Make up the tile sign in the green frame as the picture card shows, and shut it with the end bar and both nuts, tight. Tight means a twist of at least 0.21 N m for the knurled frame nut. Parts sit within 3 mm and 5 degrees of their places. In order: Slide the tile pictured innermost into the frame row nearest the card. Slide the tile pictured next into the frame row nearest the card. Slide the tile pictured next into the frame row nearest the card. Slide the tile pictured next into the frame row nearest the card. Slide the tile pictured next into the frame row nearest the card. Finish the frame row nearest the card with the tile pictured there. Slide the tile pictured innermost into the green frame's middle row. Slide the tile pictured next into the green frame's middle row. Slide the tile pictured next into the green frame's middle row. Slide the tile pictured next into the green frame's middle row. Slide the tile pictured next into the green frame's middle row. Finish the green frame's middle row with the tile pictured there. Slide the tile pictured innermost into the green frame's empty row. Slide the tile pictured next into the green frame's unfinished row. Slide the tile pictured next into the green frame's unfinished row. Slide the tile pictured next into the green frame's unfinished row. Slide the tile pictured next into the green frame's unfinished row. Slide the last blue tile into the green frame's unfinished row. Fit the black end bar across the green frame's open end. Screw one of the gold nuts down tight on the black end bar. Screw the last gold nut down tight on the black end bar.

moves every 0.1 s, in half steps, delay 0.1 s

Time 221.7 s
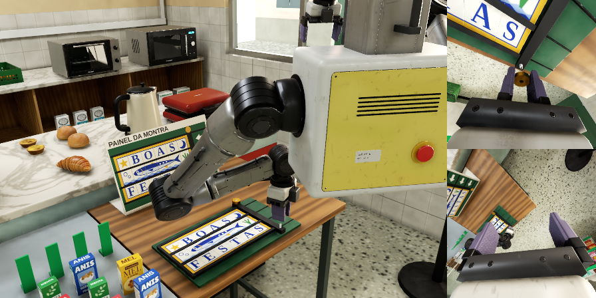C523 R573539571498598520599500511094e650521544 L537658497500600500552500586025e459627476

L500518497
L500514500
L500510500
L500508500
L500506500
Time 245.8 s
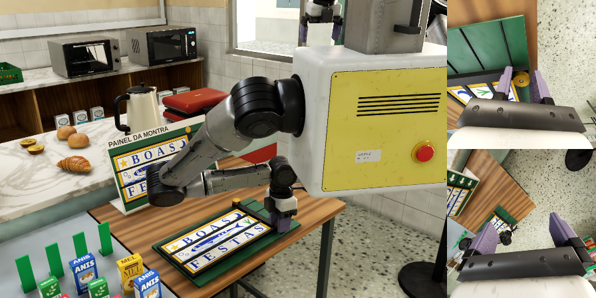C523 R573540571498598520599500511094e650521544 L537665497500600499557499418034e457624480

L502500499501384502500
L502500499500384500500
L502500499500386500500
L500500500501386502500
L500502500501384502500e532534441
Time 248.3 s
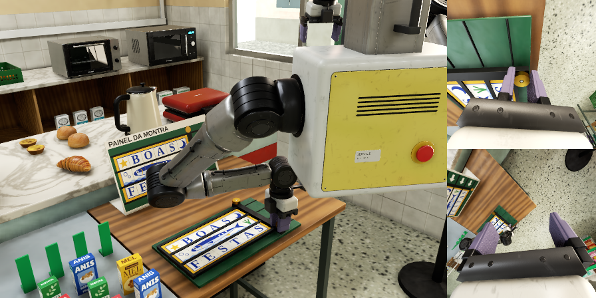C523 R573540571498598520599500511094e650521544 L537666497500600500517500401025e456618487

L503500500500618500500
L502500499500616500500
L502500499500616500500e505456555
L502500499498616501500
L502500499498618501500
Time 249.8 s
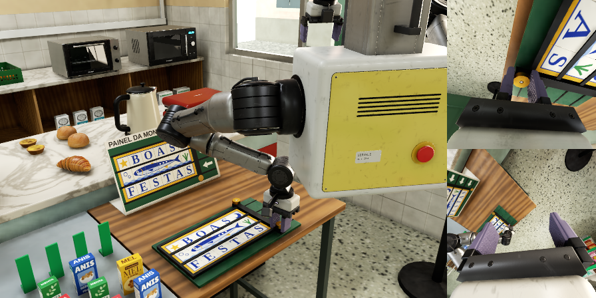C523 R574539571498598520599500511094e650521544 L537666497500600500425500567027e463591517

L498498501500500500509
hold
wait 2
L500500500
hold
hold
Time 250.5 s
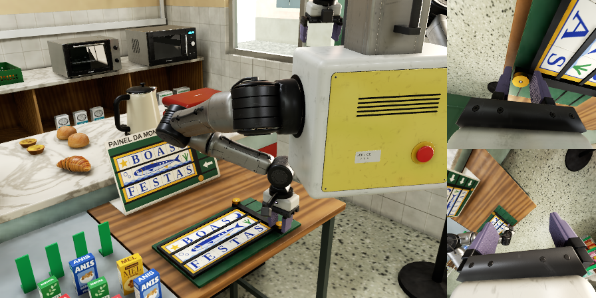C523 R573540571498598520599500511094e650521544 L537666497500600500425500567036e463591517

hold
L506472513
L517446527500500500534
L532428541
L547422545
L559420542
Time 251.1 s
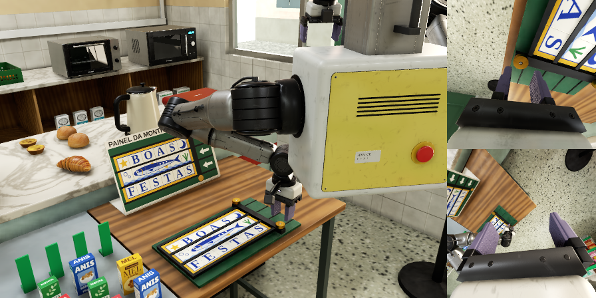C523 R573540571498598520599500511094e650521544 L541654503500600500425500567036e467582523

L562420540
L558426540
L549436542
L533458530
L519478516
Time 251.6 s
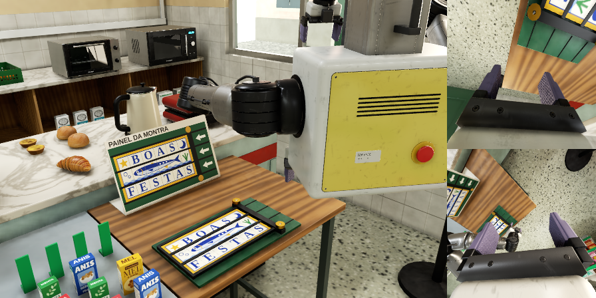C523 R573539571498598520599500511094e650521544 L556635514500600500426500567070e479570532

hold
hold
L500500500
hold
hold
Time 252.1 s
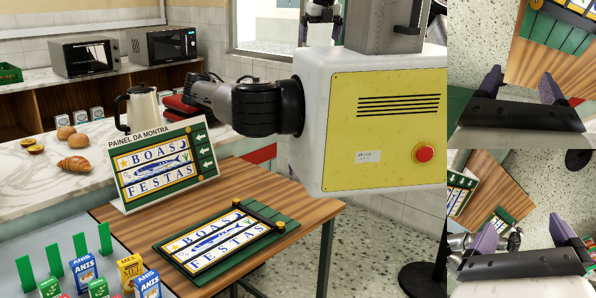C523 R573540571498598520599500511094e650521544 L557633515500600500425500567070e479569532

hold
hold
hold
hold
hold
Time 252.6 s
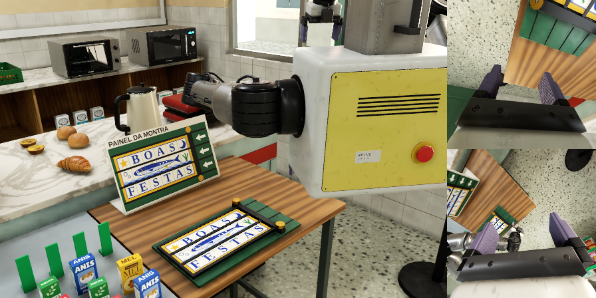C523 R573540571498598520599500511094e650521544 L557633515500600500425500567070e479569532

done
